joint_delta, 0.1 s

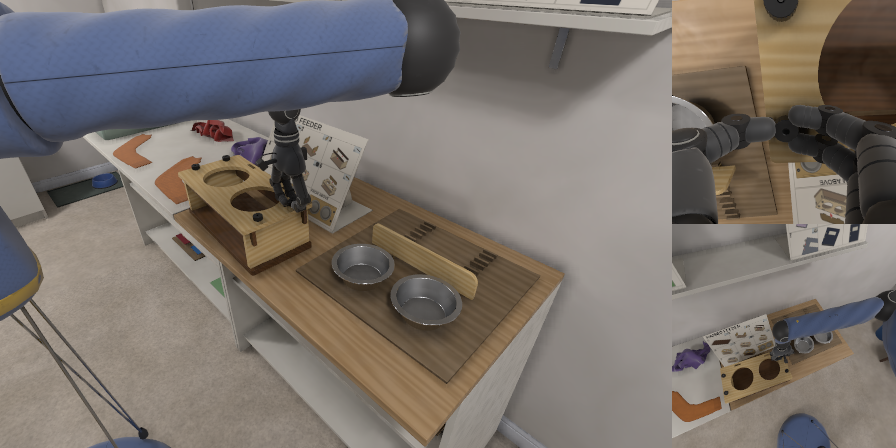R joints 94 40 -104 110 -78 -2 91, 706 -196 156, 1 0 -100, 36 93 0, 11, tips 0 -19 158, 15 13 159, -15 15 160. Torso joints 783. Base. Camera 55 -794 685, 68 48 -56, 57 -82 0

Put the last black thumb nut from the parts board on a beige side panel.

R489501512498490495743489t500507496i500495498m500493497 T502 B500500500
